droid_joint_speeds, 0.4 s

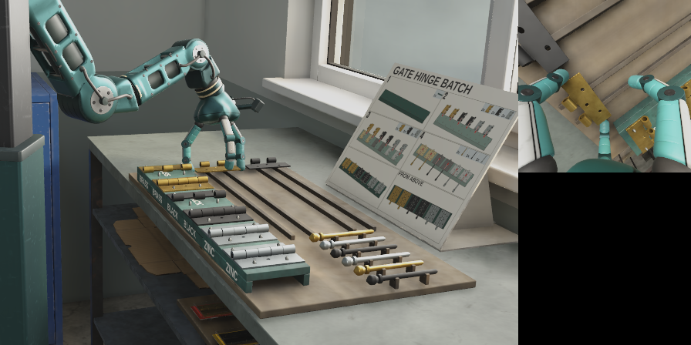R joints 40 25 86 -11 -79 167, 397 -351 38, -31 -15 -94, -80 58 17, 105, tips 0 -67 152, 42 24 152, -57 33 152. Torso joints 725. Base. Camera -1248 -491 476, 96 3 -26, 5 -100 5

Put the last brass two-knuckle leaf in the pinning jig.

[0.00, 0.00, 0.00, 0.00, 0.00, 0.00, 0.81, 0.000, 0.094, -0.010, -0.080, -0.048, -0.036, 0.106, -0.063, -0.021, 0.000, 0.000, 0.000, 0.000]
